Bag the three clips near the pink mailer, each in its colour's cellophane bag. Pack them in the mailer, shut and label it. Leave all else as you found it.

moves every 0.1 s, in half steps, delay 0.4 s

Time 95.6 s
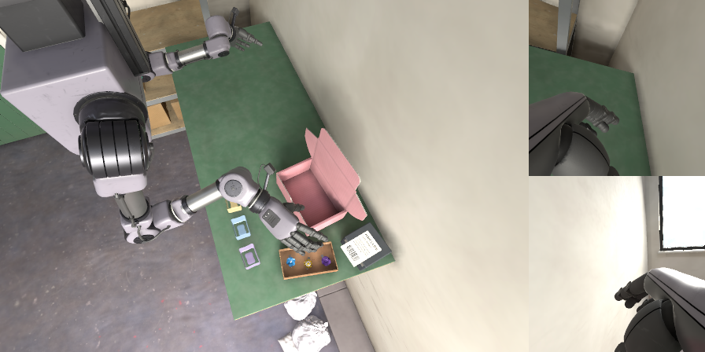C563 R524684307574567505534468412096t515488623i526605624m505606625r484606622l460602603e407693311 L484710516583556507537456418096t515512623i526395624m505394625r484394622l460398603e379689460

hold
Rm500498500
Rm500481499r501490501l500498501
Rm500456485r504458494l505476507
Rm500445462r505437467l511447495
Ri500499500m500458456r504449447l512440467
Rm500482469r501477457l507461453
Rr500496479l502489465
Ri500501500m500499494r500499493l499501485
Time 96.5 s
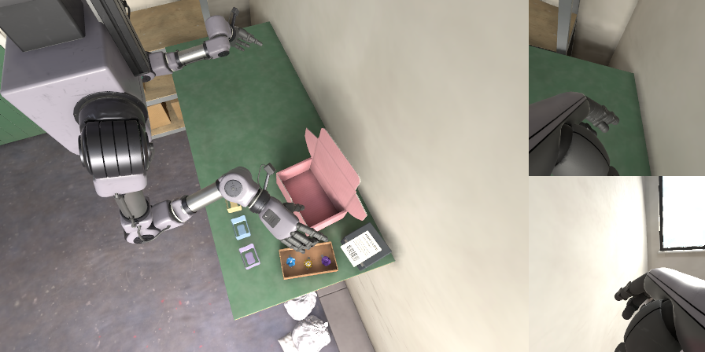C563 R524684307574567505534468412086t515488623i526605624m505573618r486578620l463587609e407693311 L484710516583556507537457418096t515512623i526395624m505394625r484394622l460398603e379689460

Rm500500495r500500495l500501494
hold
Rr500501498 Lr501511501l500502501
Lr504542494l505524507
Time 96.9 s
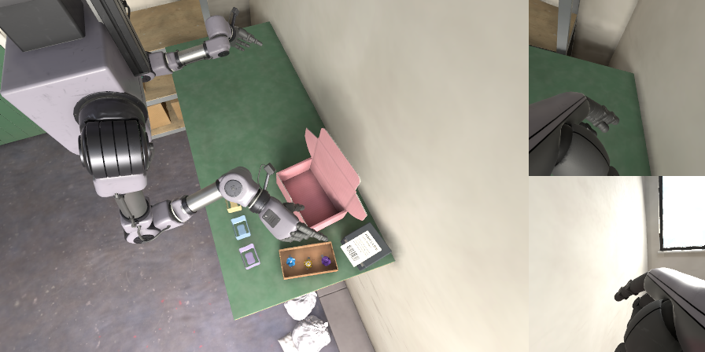C563 R524684307574567505534468412072t515488623i526604625m505544579r489540571l473537564e407693311 L484710516583556507537457418096t515512623i526395624m505394625r484394622l460398603e379689460

Lr505563467l511553495
Lr503551447l512560467
Lr501523457l507539453
Lr500504479l502511465
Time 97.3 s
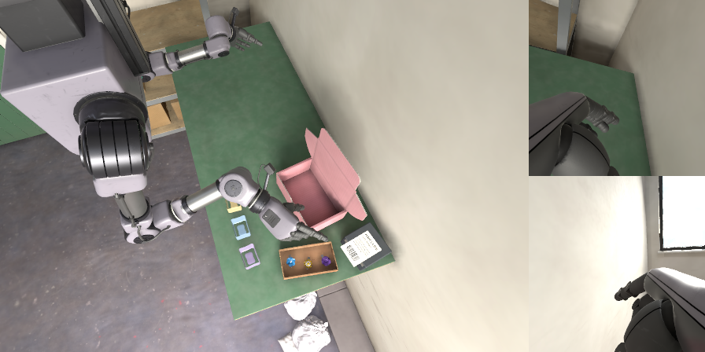C563 R524684307574567505534468412072t515488623i526605625m505544574r489540566l473537560e407693311 L484710516583556507537457418096t515512623i526395624m505394625r485401622l461400604e379689460

Lr500501493l499499485
Lr500500495l500499494
B496504498
Lr500499498 B486512492
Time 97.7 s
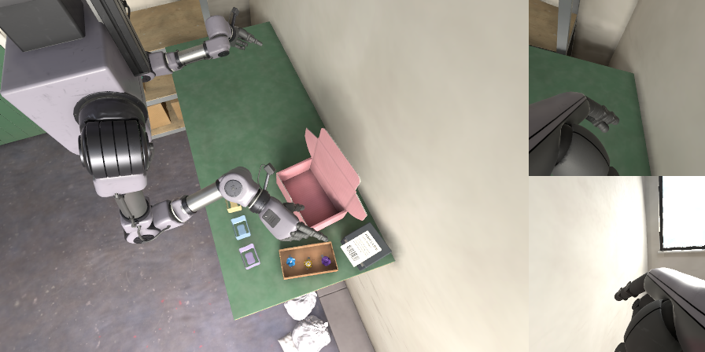C563 R524684307574567505534468412072t515488623i526605625m505544574r489540566l473537560e407693311 L484710516583556507537457418096t515512623i526395624m505394625r489460572l473464570e379689460

B475522486
B468529482
B467530482
B473525485
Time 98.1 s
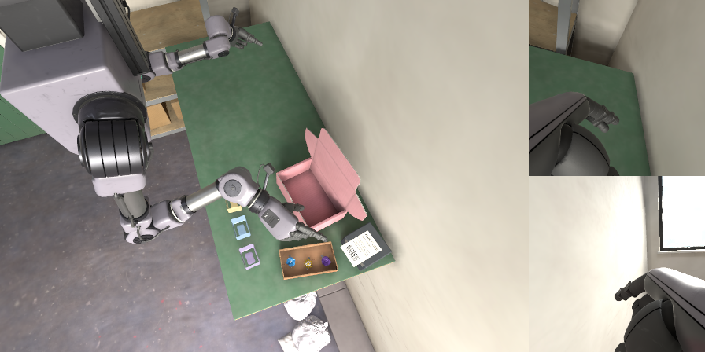C563 R523683307574567504534468412072t515488623i526605625m505544574r489540566l473537560e406693312 L484710516583556507536456418096t515512623i526395624m505394625r489460567l473463560e379689461

B485514491
hold
hold
hold
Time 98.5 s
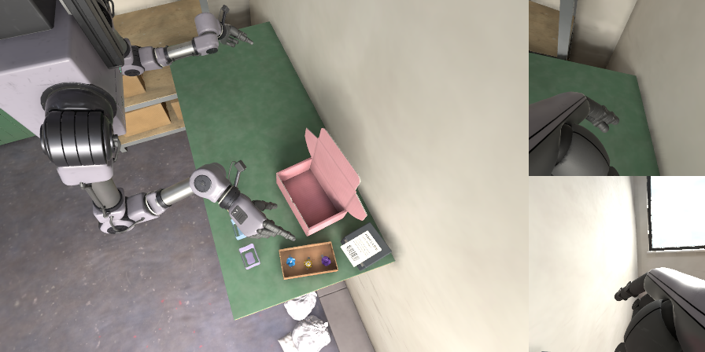C563 R502684309574567501529468410072t515488623i526605625m505544574r489540566l473537560e388693318 L474710519583556503532457416096t515512623i526395624m505394625r489460566l473463560e368689468

hold
hold
hold
R508516503497492508500t500502501i500498501 L517498487498512502500t500498501i500501501m500502500
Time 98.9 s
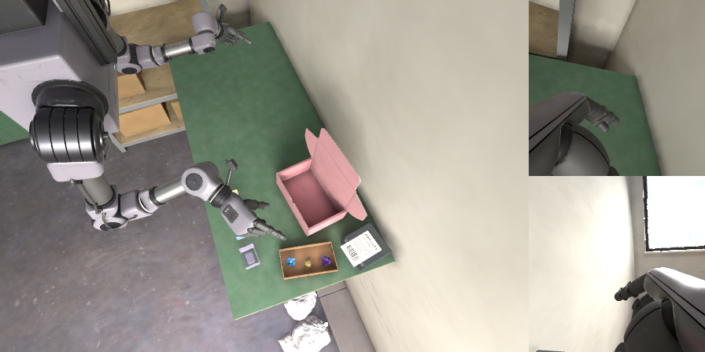C563 R499684309574567500528468410072t515488623i526605625m505544574r489540566l473537560e382693321 L473710520583556502531456415096t515512623i526395624m505394625r489460566l473463560e365689471

R516534507493480518500t500505501i499495501 L536494474498526506500t500495501i500505501m500505500
R525552512488470525500t500508501i499492501 L559488458495540508500t500492501i499508501m500508500
R531568514486462533500t500510501i499491500 L572484447495552508500t500491501i499509500m500510500
R531572514484458535500t500511501i499490500 L574476441498558504500t500490500i500506499m500511500
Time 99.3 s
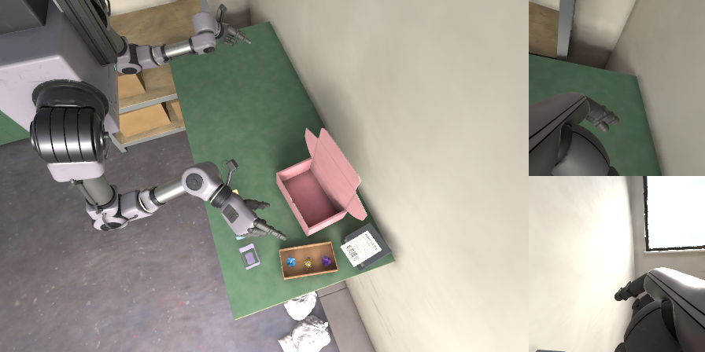C563 R499684309574567500529468410072t515488623i526605625m505544574r489540566l473537560e382693321 L473710519583556501530456415096t515512623i526395624m505394625r489460566l473463560e365689471

R527570512484456533500i499490500 L571468437500558502500t500489500m500511500
R523570510484454533500t500505499i499490500 L563462436502558498500t500489500i500504499m500511500
R522564506484452531500t500502498i499489500 L561456436505558492500t500489500i499507499m500511500
R516562503484452529500t500505499i499489500 L555452438505558488500t500489500i499509500m500511500
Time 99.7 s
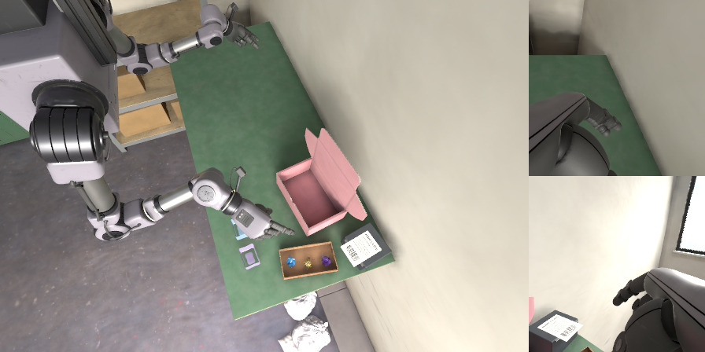C563 R504698312557582509557469424058t515496624i525595626m505544574r489540566l473537560e386693314 L486707509575560472503455411083t515503624i525406627m505404625r489460566l473463560e375690471

R514562501484450527500t500508500i500495500 L551446435507558484500t500489500i499510500m500511500
R512558497486450525500t500510500i500495500 L545440437509556483500t500490500i499510500m500511500
R509552491486448523500t500510500 L540438439511554481500t500492500i499511500m500505500
R509546487489446519500t500501500i500495500 L536436440512552477500t500498500i500505500m500504500
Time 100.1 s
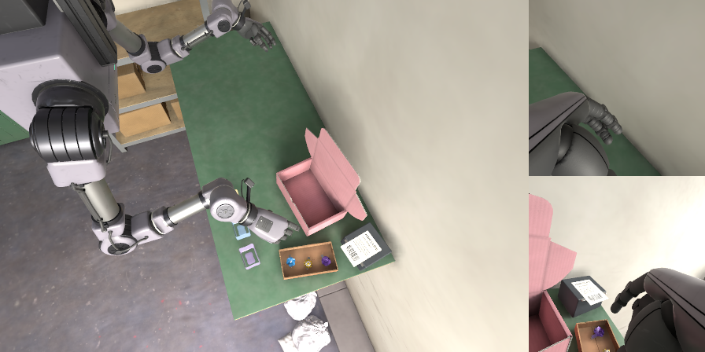C563 R508713314531594513585478453043t515504625i524581626m505544574r489540566l473537560e393692304 L500698493558559444463458417059t515489624i524413625m505418625r489460566l473463560e388689472

R507544482489444517500t501510499i499485497m500500498r500500498l500500498 L532432440512552473500t500498500i500505500
R508536478491444513500t500499500i500499500m500499500r500499500l500501500 L526432444512550471500t500498499i500502499m500503499
R508530472493442512500t499503500i500504500m500500501r500500501l500500501 L522432445514548471500t500490498i500505499m500505499r500500498l500500498
R510518467496444506500m500500501r500500501l500500501 L515446457512538477500t500499500i500501500m500501500r500500499l500500499
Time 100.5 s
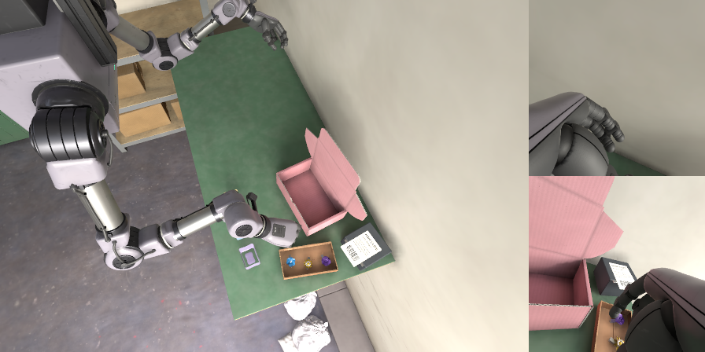C563 R510726313509599510599492491029t515515624i523575626m505544574r489540566l473537560e401689294 L509685479539557428427471438036t515478625i523426626m505429625r489460566l473463560e399686472

R513508463498442500500 L510460471507526482500t500496500i500503500m500502500r500500499
R515498459502442496500t500501500 L505480484503514490500t500504501i500499501m500497501r500500501l500500501
R519488457505446490500
R519482463505458488500 L500500500i500499500
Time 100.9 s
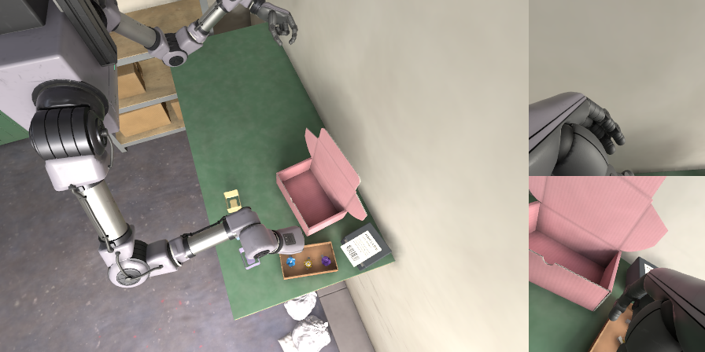C563 R511734307496600504594502534026t515518624i523573625m505543574r489540566l473538560e409683283 L514670466523559422406494467026t515473623i523430625m505433625r489460565l473463559e410682473

R514484475503470490500 Lm500499500
R509492489502482494500 L500500502
R502498496
hold
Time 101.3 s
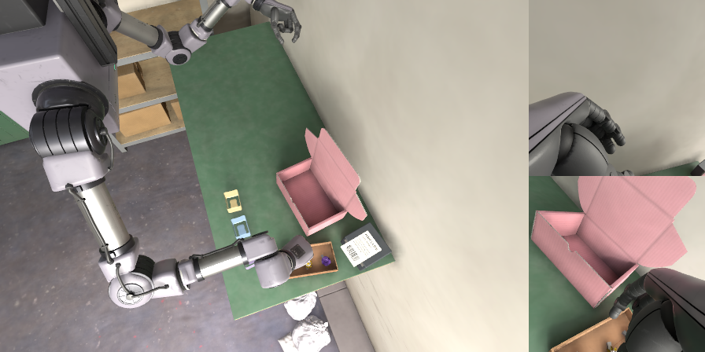C563 R515733298500600504573497569026t515519624i523574625m505544574r489540566l473538560e419672271 L515667463519559422403500476030t515475624i523430626m505431625r489460566l473463559e414680473

hold
R498512500
R496528500500502502500
R490546497
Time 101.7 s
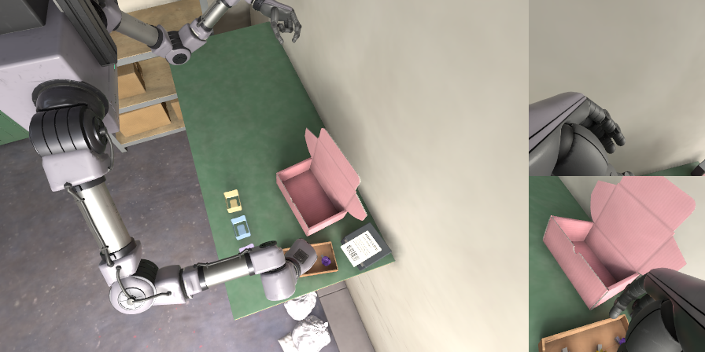C563 R517731296503600505564494576026t515519624i523574625m505544574r489540566l473538560e422668268 L515667463520559422403500476031t515476624i523430625m505430625r489460566l473463559e414680473

R488556497500502500500
R490548497
R494536498
R498518498
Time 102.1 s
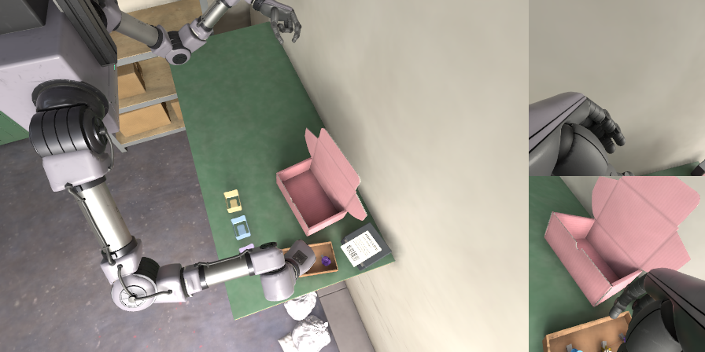C563 R516735296502600505565494576026t515519624i523574625m505544574r489540566l473538560e422670269 L515667463520559422403500476031t515476624i523430625m505430625r489460566l473463559e414680473

hold
hold
R500510500498496500500
R500524500498492500500
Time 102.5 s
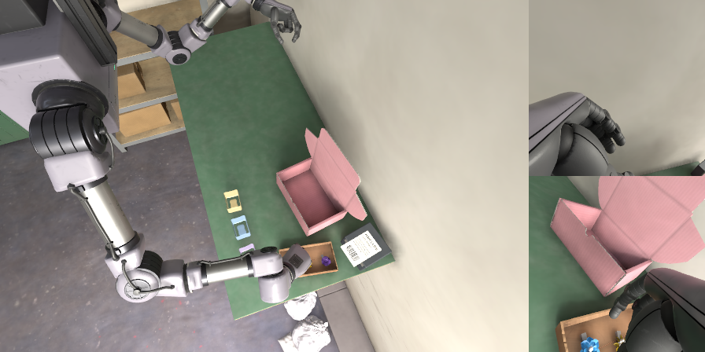C563 R514745295503600505566494575026t515519624i523574625m505544574r489540566l473538560e422674274 L515667463520559422403500476031t515476624i523430625m505430625r489460566l473463559e414680473

R500538500500490500500
R500542498500490500500
R500540500500492500500
R500534502
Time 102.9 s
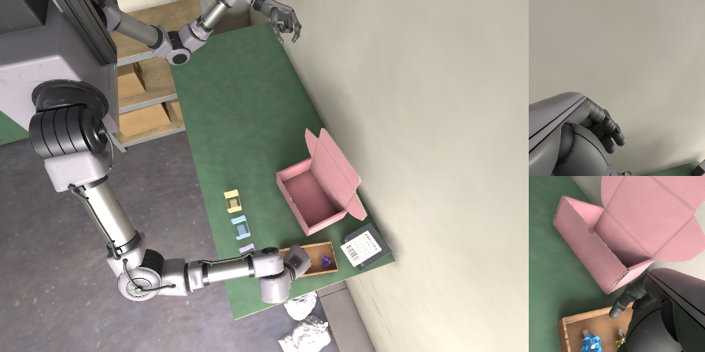C563 R514746295503600505564495577026t515519624i523574625m505544574r489540566l473538560e422675275 L515667463520559422403500476031t515476624i523430625m505430625r489460566l473463559e414680473

R500526500
R500518498
hold
R500502500
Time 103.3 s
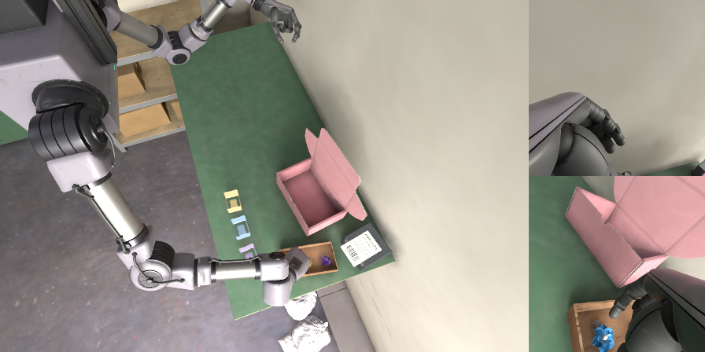C563 R514755295502600505559494581026t515519624i523574625m505544574r489540566l473538560e426678281 L515667463520559422403500476031t515476624i523430625m505430625r489460566l473463559e414680473

hold
hold
Rt500502500i500499500
Rt500505500i499496500
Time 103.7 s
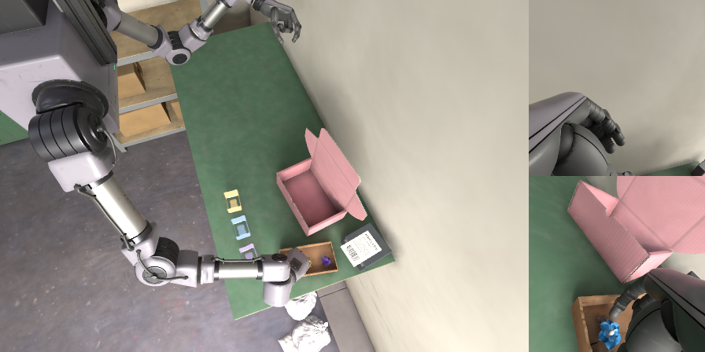C563 R514758295502600505559495581026t515519624i523574625m505544574r489540566l473538560e428679283 L515667463520559422403500476031t515476624i523430625m505430625r489460566l473463559e414680473

Rt500505500
Rt500505500i499496500
Rt500504500i499496500
Rt500504500
Rt500504500i499496500
Rt500501500i500499500
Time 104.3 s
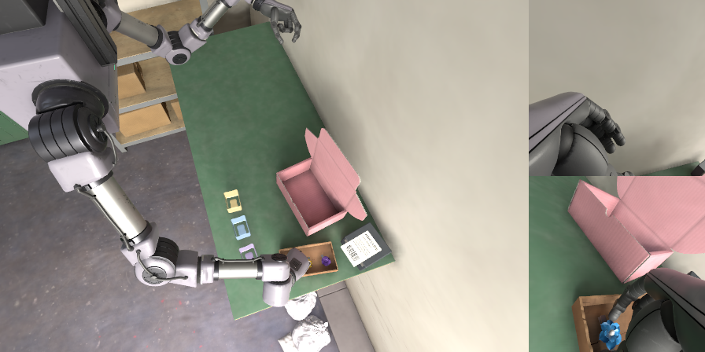C563 R514758295502600505559495581019t515523624i523571625m505544574r489540566l473538560e428679283 L515667463520559422403500476031t515476624i523430625m505430625r489460566l473463559e414680473

Rt501505499i500495499m500500499r500500499l500500499
Rt501510497i499491497m500500497r500500497l500500497
Rt501511497i499489497
R500494500t501512497i499488497m500500497r500500497l500500497
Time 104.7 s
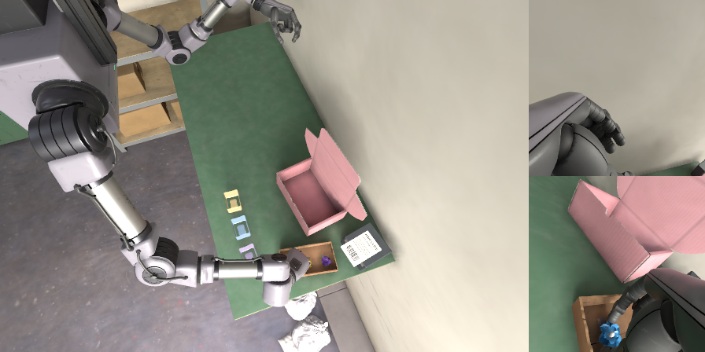C563 R514758295502600505559495580015t515526625i522568626m505544574r489540566l473538560e428679283 L515667463520559422403500476031t515476624i523430625m505430625r489460566l473463559e414680473

R500482502i499489497m500500497r500500497l500500498
R498464504t503511497m500500497l500500498
R491448507502498498500m500500497r500500497l500500498
R475432516502496496500
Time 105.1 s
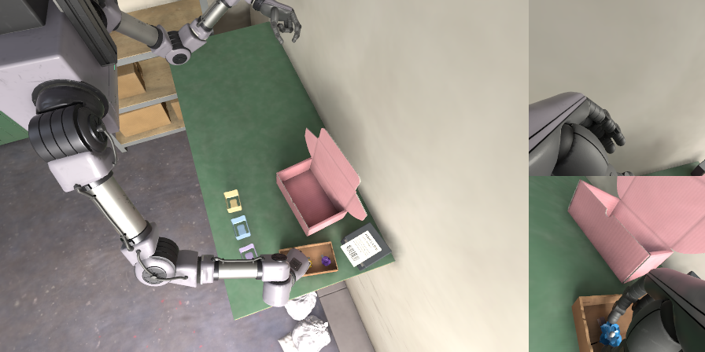C563 R514758295502600505559495580013t514528624i522567625m505544572r489540564l473538557e428679283 L515667463520559422403500476031t515476624i523430625m505430625r489460566l473463559e414680473

R458422529500494496500m500500497r500501497l500501498
R433438547500492494500
R413462562501488492500m500500497r500501498l500501498
R399480571503486490500
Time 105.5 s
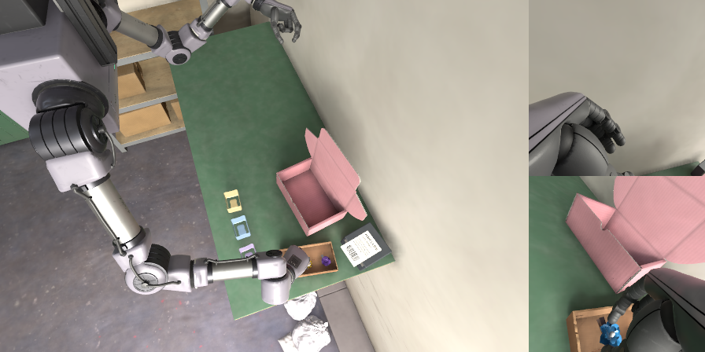C563 R513749296503600505558494581013t514528624i522567625m505544568r489540560l473538554e424677278 L515667463520559422403500476031t515476624i523430625m505430625r489460566l473463559e414680473

R395490575503486490500t502511498m500501498r500501498l500501499
R392492577501484490500
R399494573501484490500
R418494558501488492500
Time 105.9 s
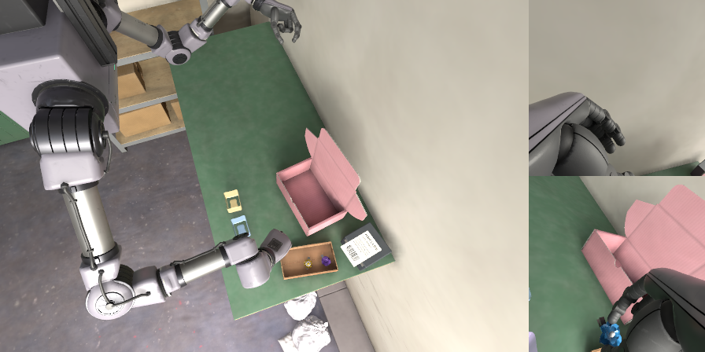C563 R497737307508600505552491585013t514528624i522567625m505544565r488541557l473539552e410668265 L515667463519559422403500476031t515476624i523430625m505430625r489460566l473463559e414680473

R441496542500492494500
R470498522
hold
hold
